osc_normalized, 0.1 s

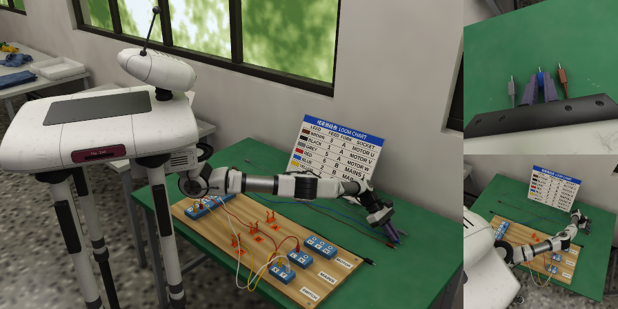R 969 -118 21, 36 -61 -71, -87 -50 -1, 12. Base. Camera 116 -1170 1080, 18 86 -48, 97 -23 -5

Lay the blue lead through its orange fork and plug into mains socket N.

[-0.004, 0.002, 0.022, 0.000, 0.000, 0.000, 1.00, 0.000, 0.000, 0.000]
